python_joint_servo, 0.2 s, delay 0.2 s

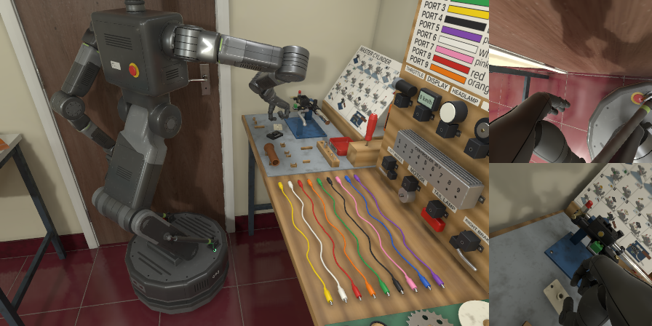R joints 73 57 -109 111 28 -71 110, 433 -313 864, 0 0 -100, 83 -55 0, 9, tips 17 30 106, 18 65 108, 6 43 74, -10 40 66, -21 39 60. L joints -44 6 1 76 3 -39 89, -70 257 531, -11 -55 -83, 5 -84 54, 96, tips 15 12 123, 21 -106 124, 4 -106 125, -13 -107 122, -28 -104 102. Torso joints 384. Base. Camera -740 -973 1484, 68 50 -54, 59 -81 0
right.servo_j([1.277, 1.000, -1.907, 1.934, 0.490, -1.245, 1.920])
right.gripper.move(0.009)
right.move_thumb(0.017, 0.030, 0.106)
right.move_index(0.018, 0.065, 0.108)
right.move_middle(0.006, 0.043, 0.074)
right.move_ring(-0.010, 0.040, 0.066)
right.move_little(-0.021, 0.039, 0.060)
left.servo_j([-0.770, 0.112, 0.024, 1.331, 0.059, -0.682, 1.558])
left.gripper.move(0.096)
left.move_thumb(0.015, 0.012, 0.123)
left.move_index(0.021, -0.106, 0.124)
left.move_middle(0.004, -0.106, 0.125)
left.move_ring(-0.013, -0.107, 0.122)
left.move_little(-0.028, -0.104, 0.102)
torso.move(0.384)
base.move(0.000, 0.000, 0.000)

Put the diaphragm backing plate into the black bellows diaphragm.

right.servo_j([1.245, 0.985, -1.909, 1.903, 0.463, -1.224, 1.936])
right.gripper.move(0.010)
right.move_thumb(0.017, 0.029, 0.107)
right.move_index(0.017, 0.064, 0.108)
